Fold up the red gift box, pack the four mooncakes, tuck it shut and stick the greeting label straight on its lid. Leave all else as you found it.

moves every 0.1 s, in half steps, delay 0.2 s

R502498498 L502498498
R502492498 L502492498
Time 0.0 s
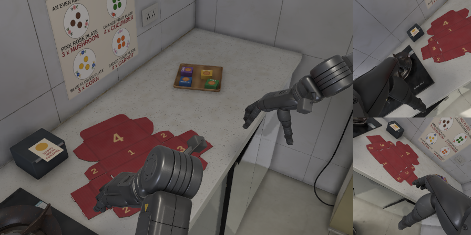C538 R557639417500600500419500559096t515488623i521606624m504606625r487607622l472604602e633612454 L477638355500600500581500441096t515512623i521394624m504394625r487393622l472396602e489626270

R504478498e488502503 L504476498e499500510
R506462496502500502500e484496503 L506458496502500502500e501492516
R504450496e484486499 L506448496e505482516
R504448496e486480497 L504450496e505478516
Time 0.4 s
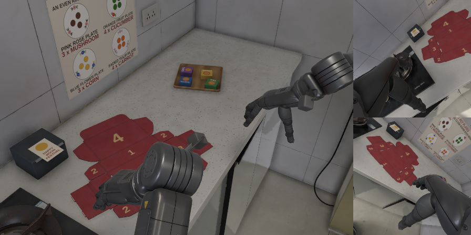C538 R558636417500600500419500559096t515488623i521606624m504606625r487607622l472604602e632612455 L478635354500600500581500441096t515512623i521394624m504394625r487393622l472396602e488626271

R502450498e490476495 L500452500e507474514
R500456500e496472494 L500456500e509470511
R500458500e500468494 L502456500e510468507
R502458500e500468494 L502456500e510468507
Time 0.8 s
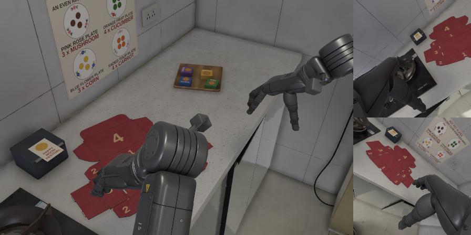C538 R558624416499600501419499559096t515488623i521606624m504606625r487607622l472604602e630607454 L478623354499600501581501441096t515512623i521394624m504394625r487393622l472396602e490619274

R502454500e498468494 L500454500e509468511
R500454500e498466494 L500456500e509468511
R498456500e498466494 L500458500e509470511
R498462500e498470496 L500462500e507474510
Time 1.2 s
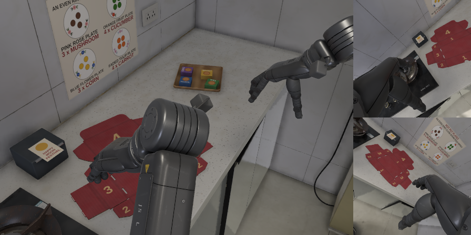C538 R558615417500600500419499559096t515488623i521606624m504606625r487607622l472604602e630600452 L478614354499600501581501441096t515512623i521394624m504394625r487393622l472396602e492613276

R500474500e498480498 L500474500498500500500e507484510
R500490500498500498500e496496500 L500490500e503502512
Re494502500 L500498502
hold
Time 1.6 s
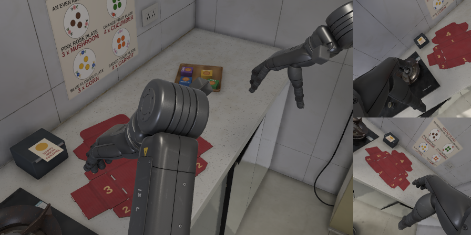C538 R557610417500600500419500559096t515488623i521606624m504606625r487607622l472604602e629595452 L477609354500600500581500442096t515512623i521394624m504394625r487393622l472396602e494609278

hold
R504496498
hold
L504504500500508500500
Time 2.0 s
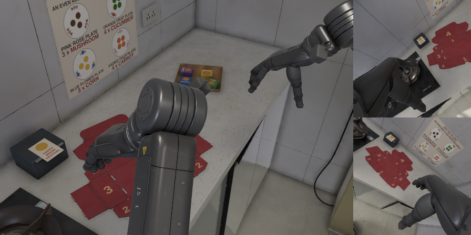C538 R557610417501600500419501559096t515488623i521606624m504606625r487607622l472604602e629596452 L477610355500600500581500441096t515512623i521394624m504394625r487393622l472396602e493610279

L508520506500524500500e499508478
L511532511500534500500e502510474
L511534513498538500500e501516480
L513532513498540500500
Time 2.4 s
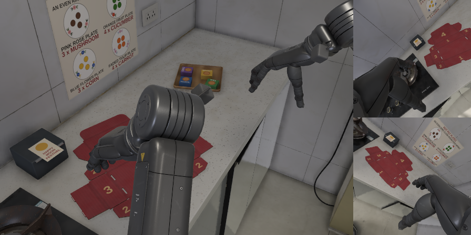C538 R557610417501600499419501559096t515488623i521606624m504606625r487607622l472604602e629596452 L478614356500600499572500431096t515512623i521394624m504394625r487393622l472396602e493611276

L513538513498538498500
L511532515500538500500
L511534513500538500500
L511534513500538500500
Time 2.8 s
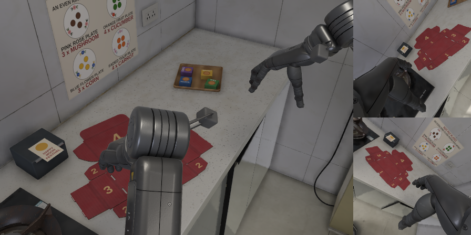C538 R557610417500600500419501559096t515488623i521606624m504606625r487607622l472604602e629596452 L481621359500600498550498413096t515512623i521394624m504394625r487393622l472396602e494616274

L511536513498538500500
L513536513498538500500
L513534513498538500500
L513536513498538500500
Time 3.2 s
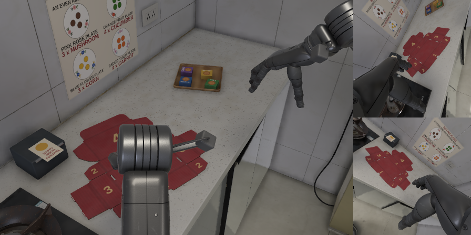C538 R557610417500600500419501559096t515488623i521606624m504606625r487607622l472604602e629596452 L483629362499600497524497403096t515512623i521394624m504394625r487393622l472396602e494621274

L511536515500538500500
L511536515500538500500
L511534513498538500500
L513534513498540500500
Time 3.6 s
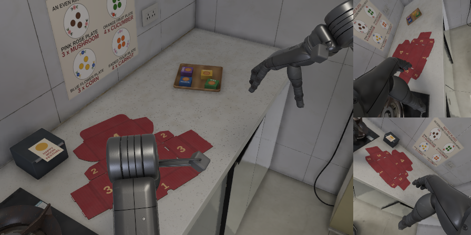C538 R557610417500600500419501559096t515488623i521606624m504606625r487607622l472604602e629596452 L485637365498600497497497400096t515512623i521394624m504394625r487393622l472396602e495625277

L513534513498540500500
L513536513498538500500
L511536513498538500500
L511534513498538500500
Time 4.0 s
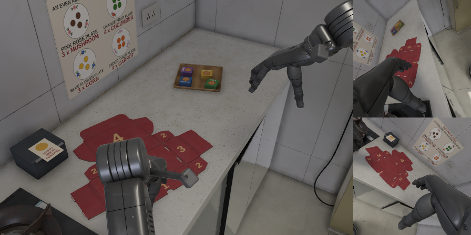C538 R557610417500600500419501559096t515488623i521606624m504606625r487607622l472604602e629596452 L487645368497600496469495405096t515512623i521394624m504394625r487393622l472396602e495629281

L511534513500538500500
L511536513500538500500
L511536513498538500500
L511534513498538500500
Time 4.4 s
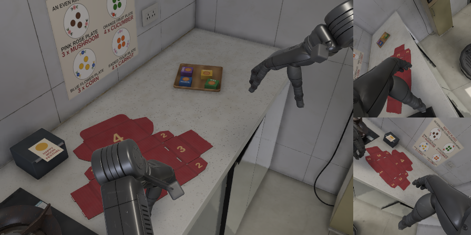C538 R557610417500600500419501559096t515488623i521606624m504606625r487607622l472604602e629596452 L489651371496600496447494415096t515512623i521394624m504394625r487393622l472396602e496631286

L513534513498538500500
L511528511498530500500
L506512504500516500500
hold
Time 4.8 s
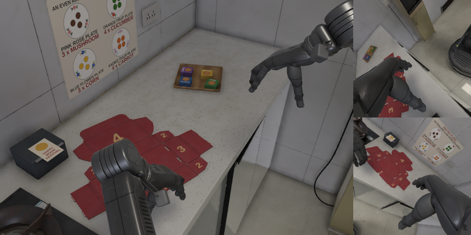C538 R557610417500600500419501559096t515488623i521606624m504606625r487607622l472604602e629596452 L491660374495600495425493435096t515512623i521394624m504394625r487393622l472396602e498633295

hold
L500498498
hold
R500500496
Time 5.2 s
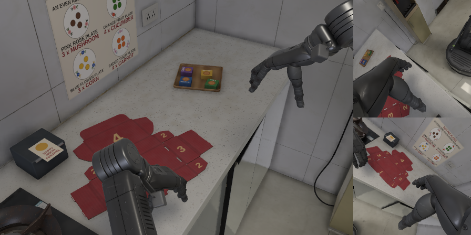C538 R558610417500600500419501559096t515488623i521606624m504606625r487607622l472604602e629596452 L491660374495600496423494436096t515512623i521394624m504394625r487393622l472396602e498633295

R498502492496498502500
R499508484490496501500e506504500
R497512476484496501500e508504502
R496516466478494501500e506506502
R496520458472492500500e506512502
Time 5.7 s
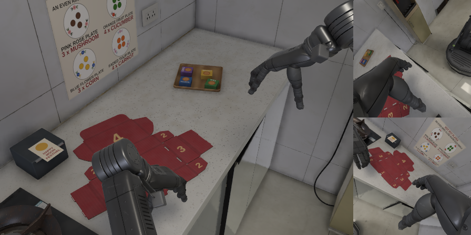C538 R557612415500600495418503557096t515488623i521606624m504606625r487607622l472604602e630597452 L491660374495600496423494436096t515512623i521394624m504394625r487393622l472396602e498633295

R497524450466492500500e508518504 Le498496498
R497520442458494500500e508522504
R500516434452494499500e512522505
R502512426444494499500e512524503
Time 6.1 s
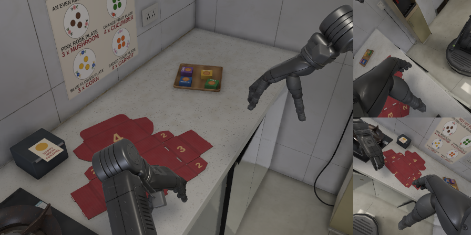C538 R556616405501596474415514551096t515488623i521606624m504606625r487607622l472604602e631600453 L491660374495600496423494436096t515512623i521394624m504394625r487393622l472396602e497633295

R505504422438498496500e518524505
R505494418430502494500e520526505
R507482418424504492500e518528503
R504466424418508489500e520530503
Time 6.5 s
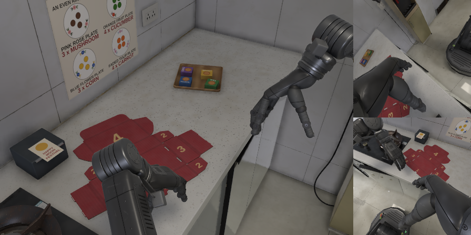C538 R556618388503578437415535538096t515488623i521606624m504606625r487607622l472604602e634605453 L491660374495600496423494436096t515512623i521394624m504394625r487393622l472396602e497633295

R502452434413514485500e524532503
R495438450407520481500e524532501
R488430469403524478500e528530500
R478426493399528472500e530532500
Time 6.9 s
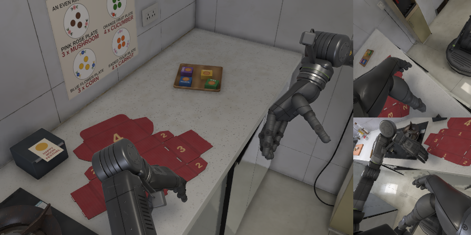C538 R557608372502529404421559516096t515488623i521606624m504606625r487607622l472604602e638611454 L491660374495600496423494436096t515512623i521394624m504394625r487393622l472396602e497633295

R465430512398532464500e518532497
R450442527395532454500e510534499
R440462537391532446500
R431480544387530439500
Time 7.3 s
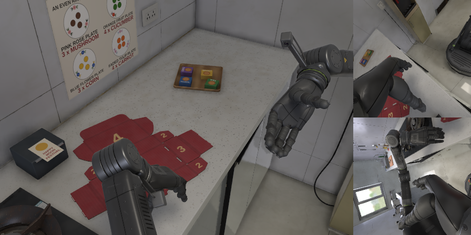C538 R550591372480461410437575481096t515488623i521606624m504606625r487607622l472604602e642617454 L491660374495600496423494436096t515512623i521394624m504394625r487393622l472396602e497633295

R431492548389526439500
R433504552389522439500
R439518554389520443500
R445536557387520445500e469544488
